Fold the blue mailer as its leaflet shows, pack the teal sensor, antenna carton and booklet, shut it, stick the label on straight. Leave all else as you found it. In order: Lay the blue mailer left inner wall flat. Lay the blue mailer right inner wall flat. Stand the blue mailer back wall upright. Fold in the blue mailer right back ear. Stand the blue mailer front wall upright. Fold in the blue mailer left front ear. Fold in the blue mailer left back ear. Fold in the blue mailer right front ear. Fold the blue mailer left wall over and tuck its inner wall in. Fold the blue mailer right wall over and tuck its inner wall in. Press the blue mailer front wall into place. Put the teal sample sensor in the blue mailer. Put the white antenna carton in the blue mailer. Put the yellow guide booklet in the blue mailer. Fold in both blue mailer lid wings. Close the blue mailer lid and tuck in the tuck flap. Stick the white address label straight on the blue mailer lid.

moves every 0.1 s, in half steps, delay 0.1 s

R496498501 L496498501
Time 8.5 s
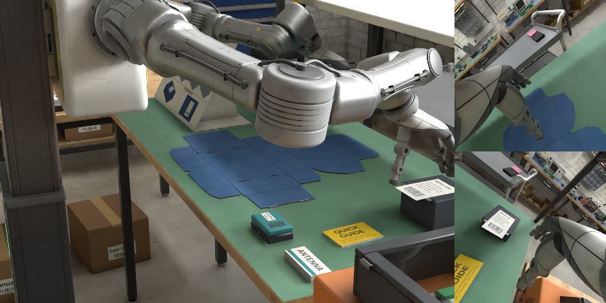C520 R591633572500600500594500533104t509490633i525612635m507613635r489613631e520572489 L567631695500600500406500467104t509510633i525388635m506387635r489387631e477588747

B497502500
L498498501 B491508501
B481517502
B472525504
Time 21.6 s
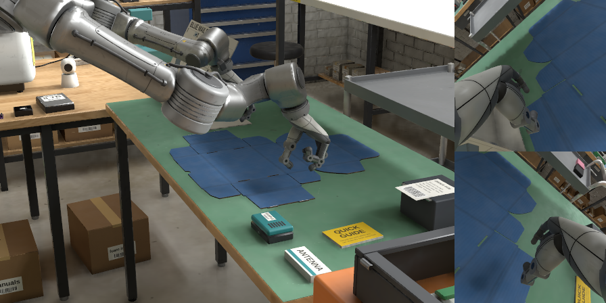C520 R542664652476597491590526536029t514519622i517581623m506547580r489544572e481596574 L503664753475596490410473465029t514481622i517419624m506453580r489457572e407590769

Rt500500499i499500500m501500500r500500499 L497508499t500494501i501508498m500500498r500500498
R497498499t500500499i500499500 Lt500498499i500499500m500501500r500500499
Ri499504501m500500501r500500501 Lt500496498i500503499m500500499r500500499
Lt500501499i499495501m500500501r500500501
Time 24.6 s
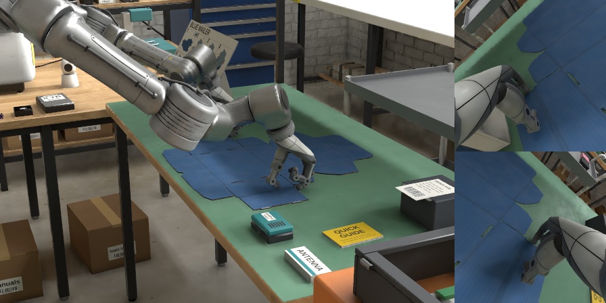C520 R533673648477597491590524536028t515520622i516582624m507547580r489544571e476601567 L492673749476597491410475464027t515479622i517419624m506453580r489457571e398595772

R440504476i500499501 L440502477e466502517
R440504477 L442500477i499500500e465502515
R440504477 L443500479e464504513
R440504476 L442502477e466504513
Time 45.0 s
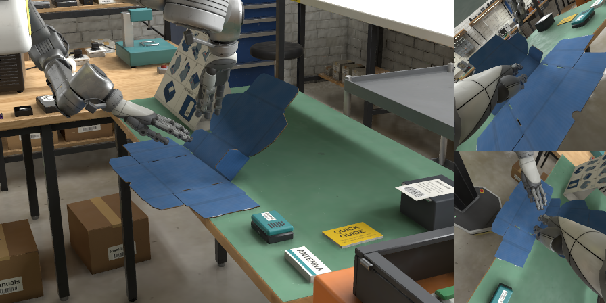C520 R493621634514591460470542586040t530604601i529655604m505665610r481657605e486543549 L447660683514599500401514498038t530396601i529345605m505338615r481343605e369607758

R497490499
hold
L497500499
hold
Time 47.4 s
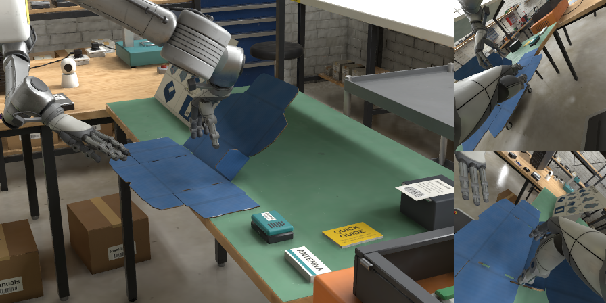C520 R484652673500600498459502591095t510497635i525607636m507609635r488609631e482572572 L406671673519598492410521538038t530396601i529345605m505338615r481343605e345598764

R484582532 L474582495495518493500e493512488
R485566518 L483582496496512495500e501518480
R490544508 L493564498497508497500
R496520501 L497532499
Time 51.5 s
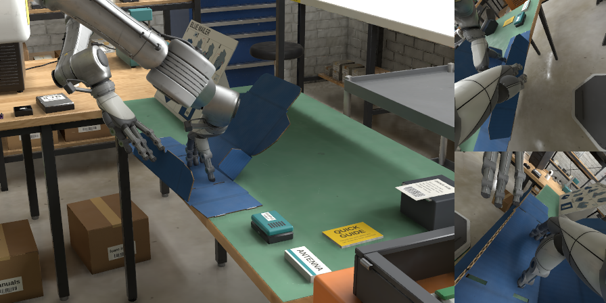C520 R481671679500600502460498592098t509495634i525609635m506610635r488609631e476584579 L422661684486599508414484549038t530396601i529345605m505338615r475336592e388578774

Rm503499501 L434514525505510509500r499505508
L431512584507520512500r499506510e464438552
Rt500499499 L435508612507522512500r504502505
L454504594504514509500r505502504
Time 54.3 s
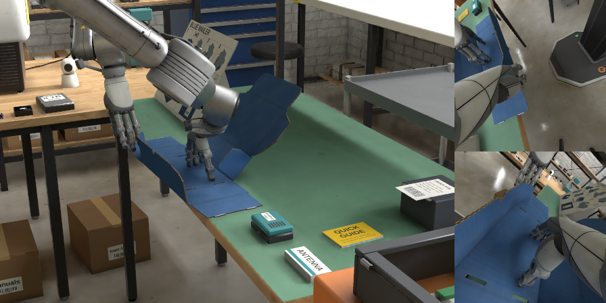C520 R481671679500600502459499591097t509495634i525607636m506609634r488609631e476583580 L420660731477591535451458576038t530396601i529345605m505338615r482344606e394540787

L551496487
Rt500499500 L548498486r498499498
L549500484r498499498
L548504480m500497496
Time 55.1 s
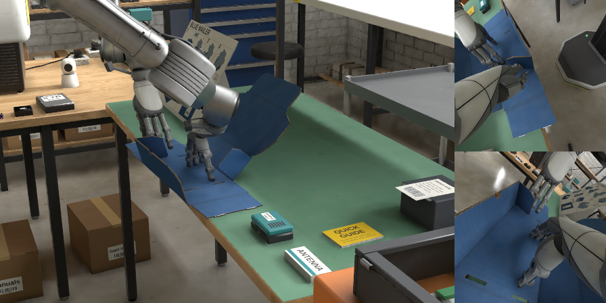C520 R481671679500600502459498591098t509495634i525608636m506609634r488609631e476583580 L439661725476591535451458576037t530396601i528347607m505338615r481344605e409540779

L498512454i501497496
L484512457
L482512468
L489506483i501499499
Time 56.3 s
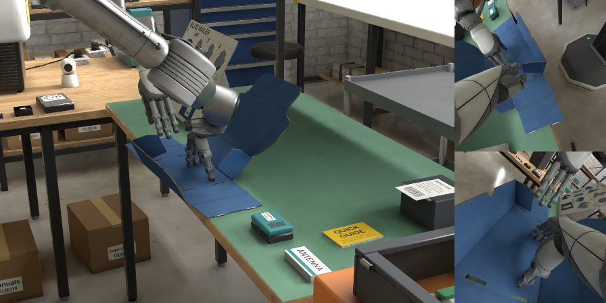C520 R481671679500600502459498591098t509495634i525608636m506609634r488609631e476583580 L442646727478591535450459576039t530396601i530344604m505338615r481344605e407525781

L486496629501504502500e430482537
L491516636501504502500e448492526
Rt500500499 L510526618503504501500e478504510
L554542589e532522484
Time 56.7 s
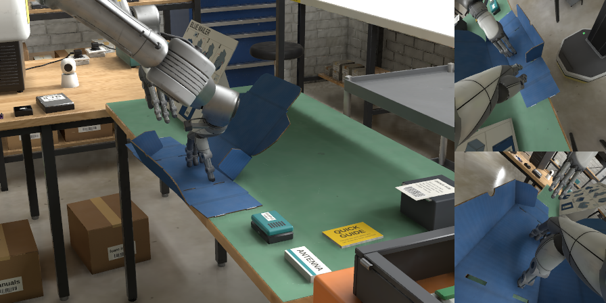C520 R481671679500600502459499591098t509494634i525608636m506609634r488609631e476583580 L441646752478591535453459578038t530396601i529345605m505338615r481344605e396523787

L595558565e578542458
Re502500510 L612566548e585564449
Rt500500501 L604564534e567584451
L571552495e552572457
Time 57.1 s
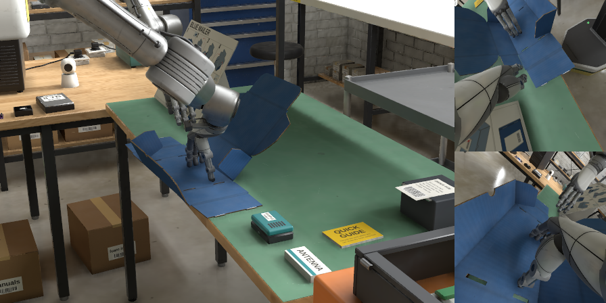C520 R481672679500600502460498591098t509494633i525608636m506609634r488609631e477583580 L459658766477591535453458578038t530396601i529345605m505338615r481344605e410535779

L546530457e545536460
L522514456e531518474
Li500501501e513510489
Li502499498
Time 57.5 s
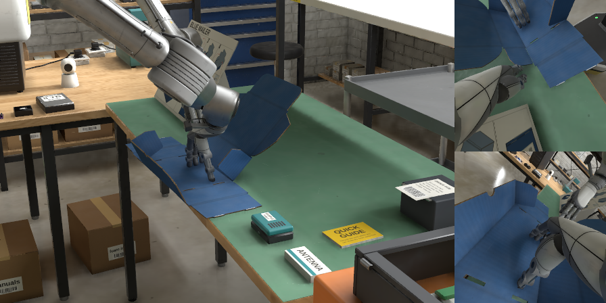C520 R481672679500600502459498591098t509493634i525608636m506608634r488609631e477583580 L467664762477590536453457577037t530396601i527348609m505338615r481344605e415539774

L501498491i503497496
L500498489i503496495
L496496478i504495494
L492494467i504494493
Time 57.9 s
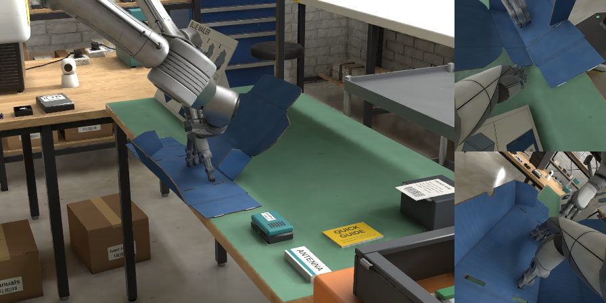C520 R481672679500600502459498591098t509493634i525608636m506608634r488609631e477583579 L467664762478591536453458577035t530396601i526352612m505338615r481344605e415539774

L476486460i505491490e507478497
L459480460i505489488
L452476458i506488487e481478518
L455478455i505489487e467498525
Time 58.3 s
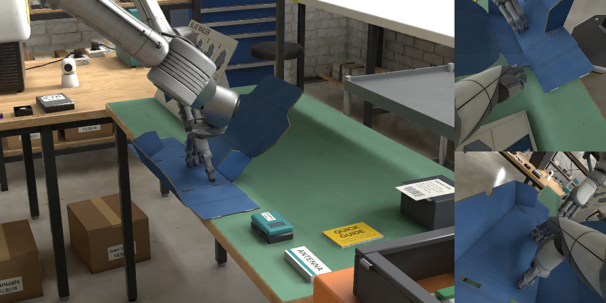C520 R481672679500600502459498591098t509492634i525608636m507604634r488609631e476583579 L462661756478591536452458577036t530396601i528349609m505338615r481344605e413533777

L467480452i503491488e475502518
L474484454e491502505
L480484452i501497495
L479488450i500498496
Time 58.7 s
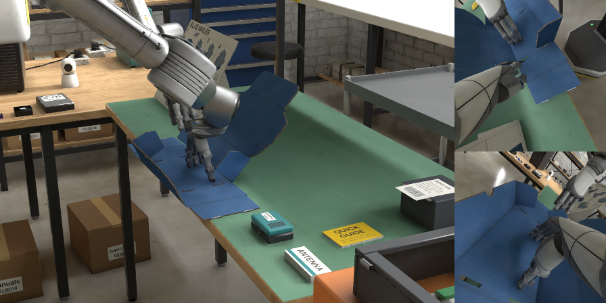C520 R481672679500600502459498591097t509493634i525608636m507605634r488609631e476583580 L456657747478590537453457577041t530396601i532339597m505338615r481344605e409534779

L477492451i500499498
L481496449i499500501
L487502449i499501502
L489508448i498505507
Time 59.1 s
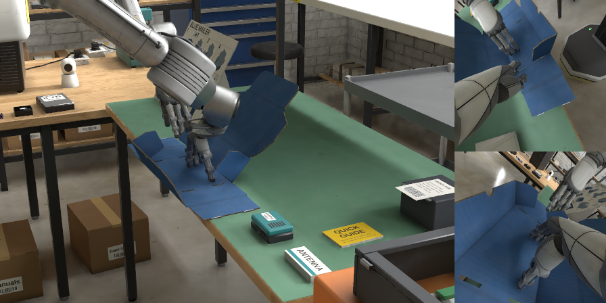C520 R481672679500600502459498591097t509493634i525608636m507605634r488609631e476583580 L452656737478590537453457577041t530396601i531338595m504338615r481344605e408537779

L491508448i498506508
L497508452i499505506m500495494
L512512463i499503504
L529514474m500497496r500499500
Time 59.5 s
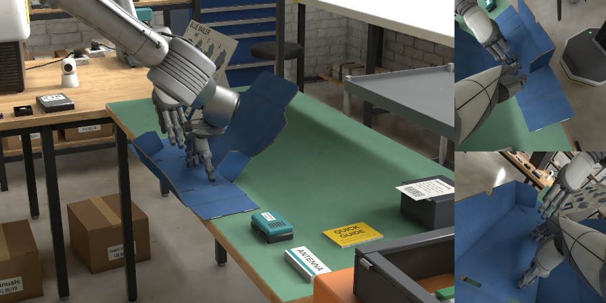C520 R481672679500600502459498591097t509493634i525608636m507605634r488609631e476583580 L451658728478590537453457577039t530396601i529344603m505338614r481345606e410541778

L535514485m500497496
L533514490r499499499
L521512494m500497496
L512506498r499503503
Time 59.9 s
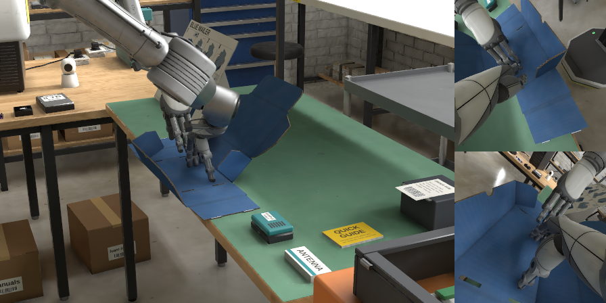C520 R481672679500600502459498591097t509493634i525608636m507605634r488609631e476583580 L457661724478590536453457577038t530396601i529345605m505337614r482344606e415544773

L494496507r499498496
L477482513
L461462521r498494492
L453440524500498500500r499495493e467448536
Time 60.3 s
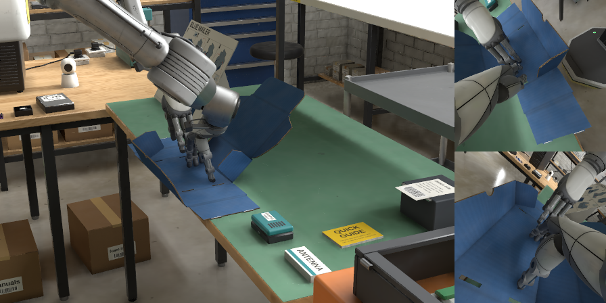C520 R481672679500600502459498591097t509493634i525608636m507605634r488609631e476583580 L456659725478591536453458578038t530396601i529345605m505338614r481346609e412542776

L458418524500496500500r499496493
L463408520498494501500r500500499
L451434523494484496500
L429478527488474490500r501501500
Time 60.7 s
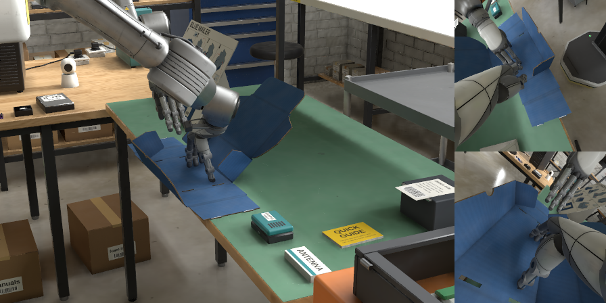C520 R481672679500600502459498591097t509493634i525608636m507605634r488609631e477583579 L448645730478591535451458577038t530396601i529345605m505338614r481345608e405531782

L407518537481464484500r500496495
L393540546477458479500
L396546530477456479500
L410546504479460478500
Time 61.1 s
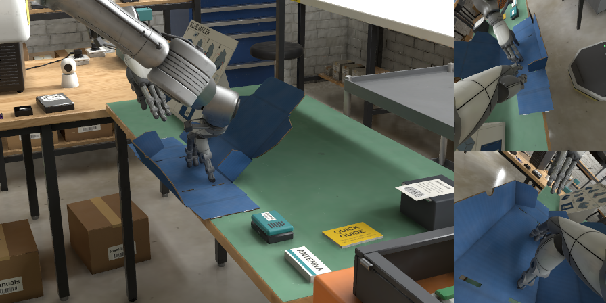C520 R481672679500600502459498591097t509493634i525608636m507605634r488609631e477583579 L432646736482596520430474567038t530396601i529345605m505338615r481347610e375537793

L424548479483462477500e349588486
L428558461486462473500e356600469
L428566446487462471500e361612447
L429572437489462470500e361622424
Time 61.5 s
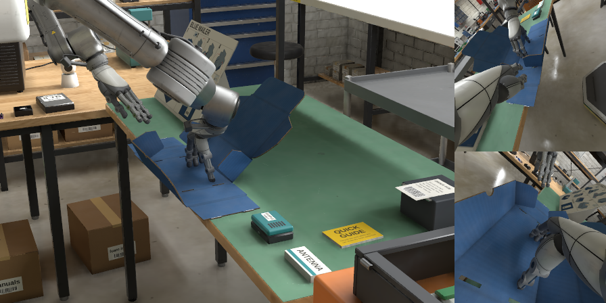C520 R481672679500600502459498591097t509493634i525608636m507605634r488609631e477583580 L414657731498600502410497544038t530396601i529345605m505338615r481347609e336560788

L434576431489462470500e347630393
L445568437490468474500r500501500e356614379
L458554452492474479500r500497496e384586383
L476534470496484489500e429550420
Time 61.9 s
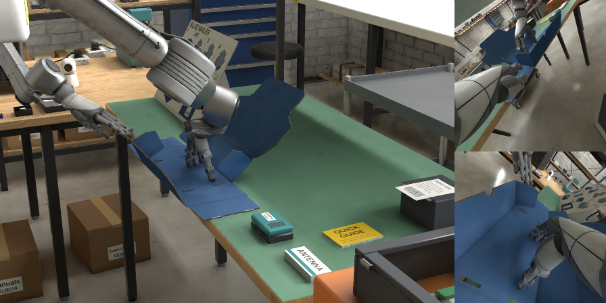C520 R481672679500600502459498591097t509493634i525608636m506604634r488609631e477583580 L404669720515599497404515522038t530396601i529345605m505338615r481347610e314578772

L489516487e469524463
Le493506492
hold
L499500498
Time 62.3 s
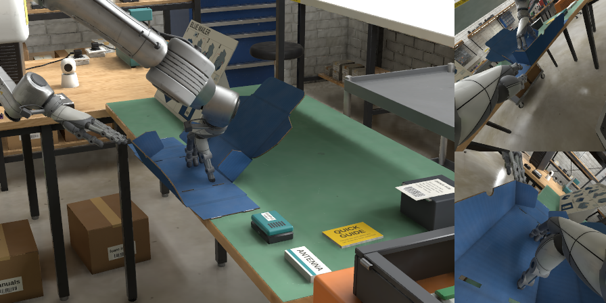C520 R481672679500600502459498591097t509493634i525608636m507605634r488609631e477583580 L401674716520598496403521515038t530396601i529345605m505338615r481347610e305584761

L505514490499494492500
L509536479498488484500e456556405
L505556474499484481500e467562401
L503562473499482481500e508548446
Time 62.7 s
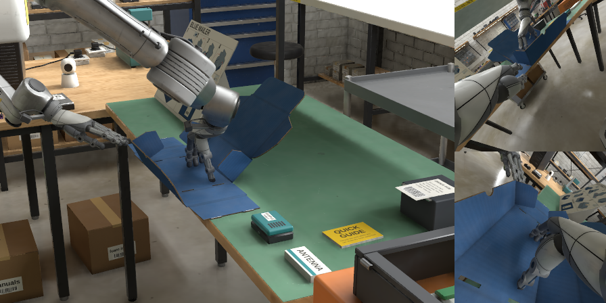C520 R481672679500600502459498591097t509493634i525608636m507605634r488609631e477583580 L403678713528596497404528510038t530396601i529345605m505338615r481347610e299593747

L509564478498486484500e540538487
L515568488498492488500
L526556501
L542528514
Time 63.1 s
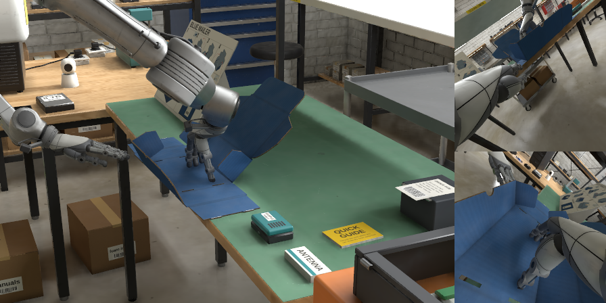C520 R481672679500600502459498591097t509493634i525608636m507605634r488609631e477583580 L405690710537593499407537502038t530396601i529345605m505338615r482347610e306599746

L545502517
L531486514
L515470505
L504454500
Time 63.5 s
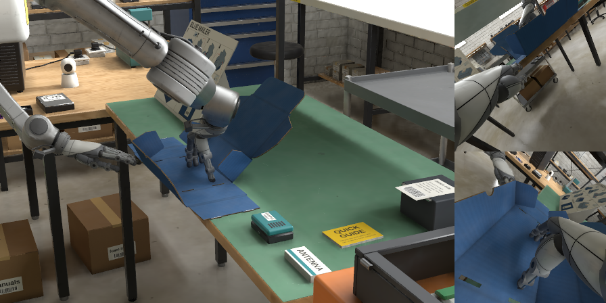C520 R481672679500600502459498591097t509493634i525608636m507605634r488609631e477583580 L413692713537593499407537501038t530396601i529345605m505338615r482347610e312601747

L504446492
L508446482i500498498e454504451
L513450472m500495493e458512434
L515456465m500493491e469516435
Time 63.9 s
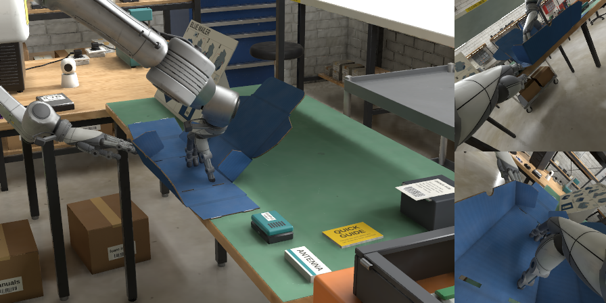C520 R481672679500600502459498591097t509493634i525608636m507604634r488609631e477583580 L414682711536593499407536501037t530396601i529345605m504340618r482347610e303602738

L519464459m501493490
L522472451m502492489
Lm503492489
L499498498m504493489
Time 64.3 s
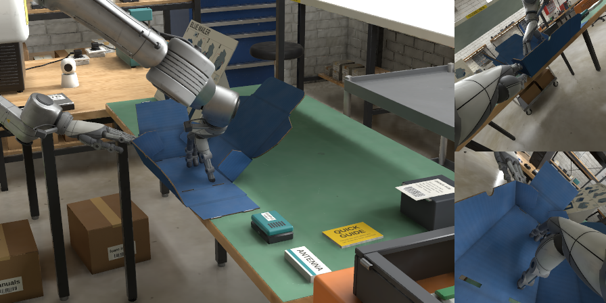C520 R481672679500600502459498591097t509493634i525608636m507605634r488609631e477583580 L418676703537593498407537501038t530396601i527345605m502338615r482347610e302604732

L487516528i502500499m504493489
L478538544m504494489e497492516
L470546545m503496492e515480558
R497510499 L462538540m502499497
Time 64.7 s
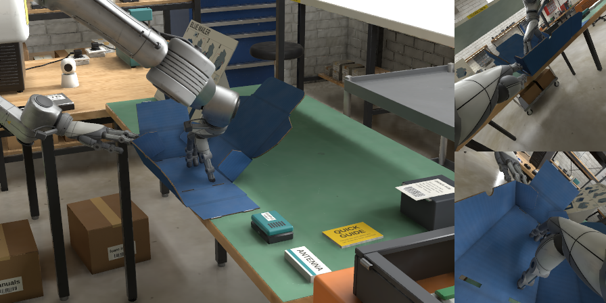C520 R481672679500600502459498591097t509493634i525608636m506605634r488609631e477583580 L416679708538593499407538501041t530396601i529346605m505331604r482347610e301603731

R500500496496502500500 L449514530501504502500m501500500
R504484492496504500500 L435488516502508506500m499503506
R507466485497504499500t500501500 L440468512502516510500m498504508
R506450476t500499500i500501500m500502500r500501500 L467456514503524514500m498504508e463460514
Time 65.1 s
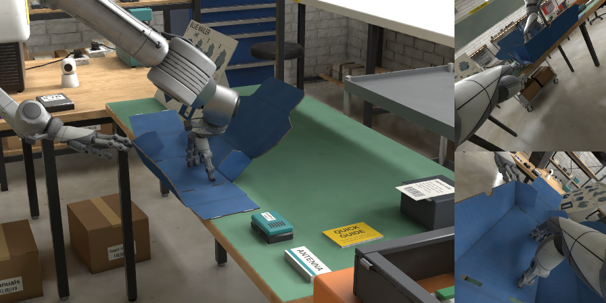C520 R481671678500600501461499592098t509494634i525608636m507608635r488609631e477582579 L406683714536593499407536503042t530396601i529345604m507330602r482347610e301595745

R506446470498502501500i500502500 L491450516506528515500e448492453
R508440463t500497500i500503500m500503500r500502500 L500440517507532519500e449510425
R512414436r500502500 L503416520507538523500e477502468
R515400409498502501500t500497499i500502500m500503500r500503500 L510392522509544529500e520486542
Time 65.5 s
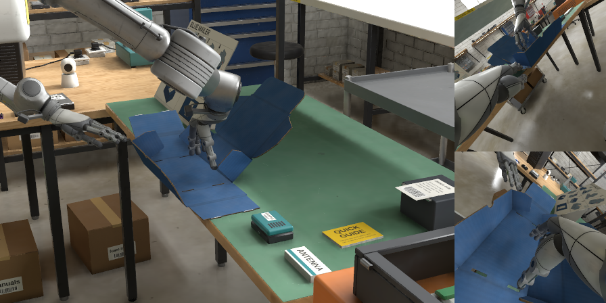C520 R483660673500600500462500593101t509493634i525611635m507610635r488610631e480576571 L402673717526597496406526523040t530396601i529345604m505334610r482347610e291592740

R509422398493506498500 L523370511511548530500e559480595
R496456399484514497500 L529368498511544530500e584482610
R472484397473524497500 L521404494506530521500
R447496392466530494500 L511448494502514512500
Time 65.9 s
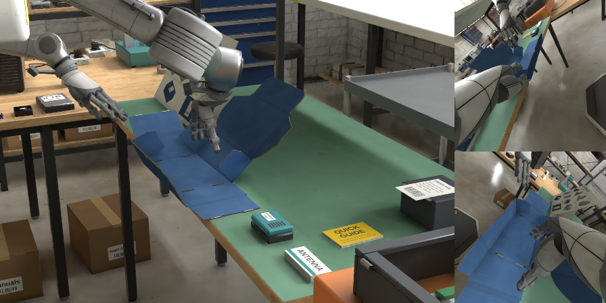C520 R485644654502600495467505594104t509490633i525612635m507612635r488613631e480564552 L404649720505600499415505553040t530396601i529345604m505334610r482347609e299588753

R420500385460534491500
R414500391463532492500 L499494496
R442500430477520496500
R474502471489508498500
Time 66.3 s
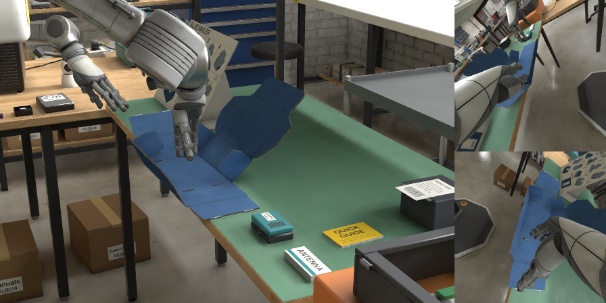C520 R472643630503596471489530595104t509490633i525612635m507613635r488613631e472563538 L405643719500600500418500558040t530396601i529345604m505334610r482347609e305587758

L503500501
hold
hold
hold
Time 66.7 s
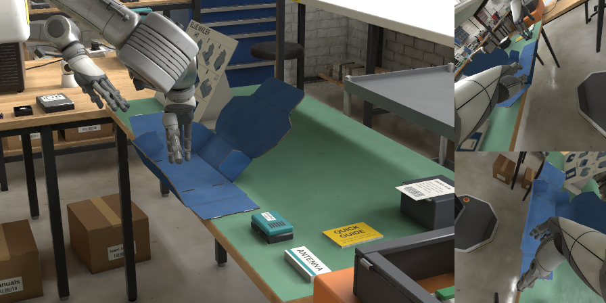C520 R469644627503594466493534594104t509490633i525612635m507613635r488613631e470564536 L406643719499600500418500558040t530396601i529345604m505334610r482347609e305587758

hold
Lr499495494
Lt499503504i500502503m500501500
Lt494525522i498512513m501507506r500498497
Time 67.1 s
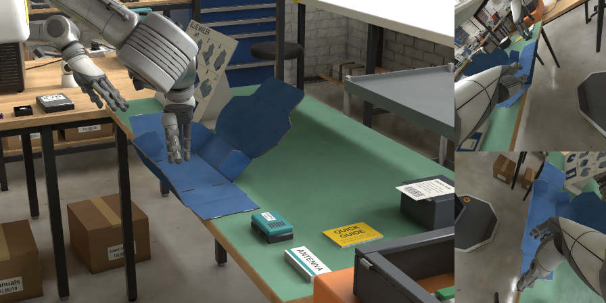C520 R469644626503594466493534594104t509490633i525612635m507613635r488613631e470564536 L406643719500600500418500558040t530396601i529345604m505334610r481345608e305587758

Lt487562535i497527523m501523517r503512511
Lt482596529i496536526m502538522r506528520
Lt485586513i498526517m501542518r506533519
Li499516508m501529509r504526512
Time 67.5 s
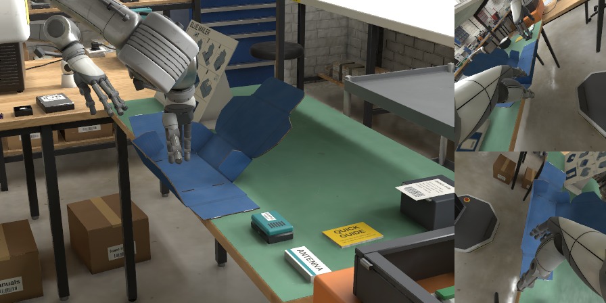C520 R469644626503594466493534594104t509490633i525612635m507613635r488613631e470564536 L406643719500600500418500558082t515468638i526375629m506364630r485364624e305587758

Lt496528495i500508503m500516502
Lr501508502
Ri500499501 Lm500502500
Rt501505502i500503499m500501500
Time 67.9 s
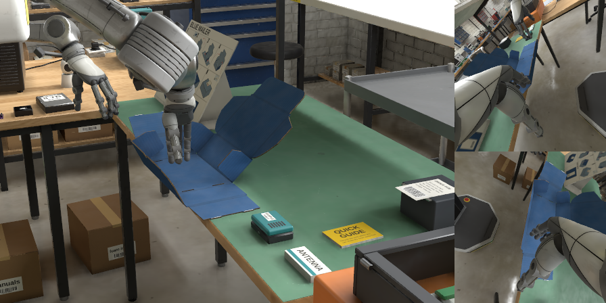C520 R469644626503594466493534594104t509490633i525612635m507613635r488613631e470564536 L406643719500600500418500558104t509508634i525387634m506387635r488383631e305587758

Rt504530505i501511496m499510499r500504499
Rt511568499i503527485m499525495r498513496
Rt518596478i504536476m498538487r495532484
Rt517586464i503534473m499540478r494532482
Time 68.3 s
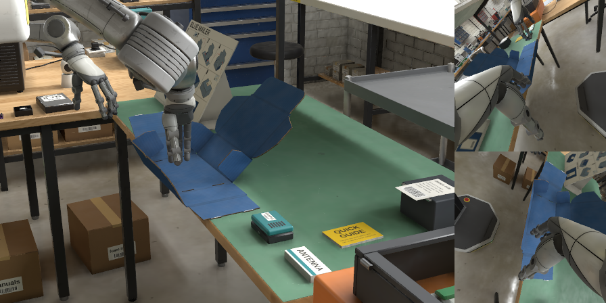C520 R469644626503594466493534594089t513518638i526622631m506624635r488618630e470564536 L406643719500600500418500558104t509510633i525387635m506387635r489387631e305587758

Ri502522479m499522485r495527481
Ri501509490m500511490r497514487
Rt502507493i501504496m500506494
Ri500503496 L499498498500502500500t500499501i500501501m500501500r500501500
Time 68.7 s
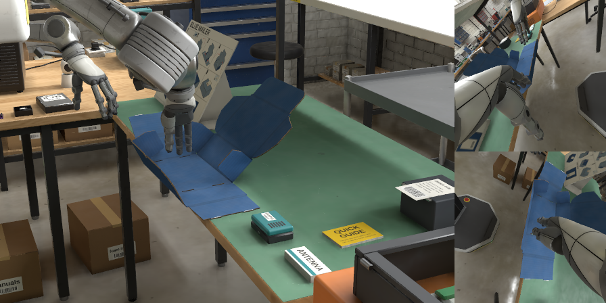C520 R469644627503594466493534594038t530602604i528652608m505660615r482654609e470564536 L406643719500600500418500558104t509510633i525387635m506387635r489387631e305587758

Ri500504495 L523498487500504500500
L559500474500510500500i500502501
Ri500500499 L587500463500512500500t500498501r500501500
Ri500499501 L594498460500514500500t500491502i499504501m500503500r500503500
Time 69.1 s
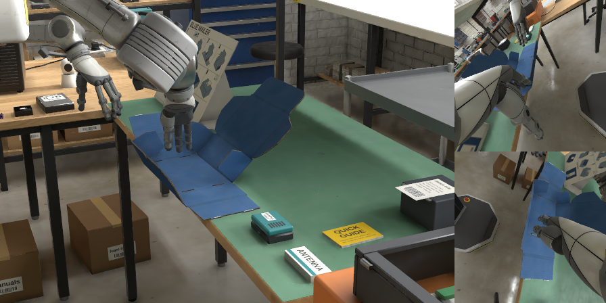C520 R469644626503594466493534594040t530604601i529656604m505666610r481656605e470564536 L411643717500600500420500561104t509509633i525390636m506388635r489388631e312592759

L610496452499518498500t500498500i500501500e639550499
L634498441499524498500t500494501i500502500r500504500e670546492
L643498436499528498500t499487502i500506501m500504500e684536483
L635498439500528500500t500502500i500501500m500503500
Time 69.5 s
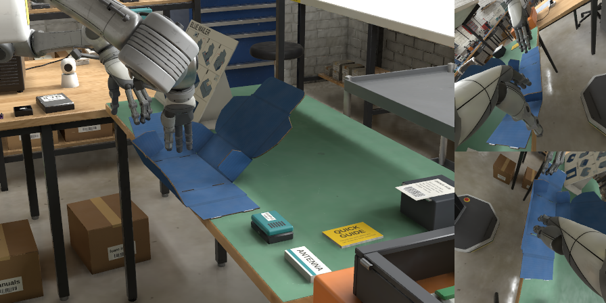C520 R469644627503594466493535594040t530605601i529655605m505666610r481656605e470564536 L438643706499600500431500572096t510504634i525392636m506391635r489391631e350604757

L615498448499528498500t499504498i500502499m500504500r500502500
L595498456499528498500t499507497r500502500
L568500466499526498500t500500499i500502499m500503500r500503500
L546502474499524498500t500499500i500501500m500501500
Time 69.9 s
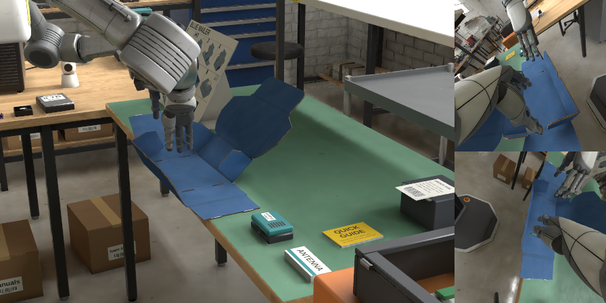C520 R469644626503594466493534594040t530605601i529655605m505666610r481656605e470564536 L460644696499600500445499584093t510504634i525395635m506395635r489394631e372605753

L526524484499516498500t500491501i500506501m500504500
L515552488t500499500i500500501m500501500
L508586493t500497500i500502500m500501500
L506608493t500503499i500497499m500499500
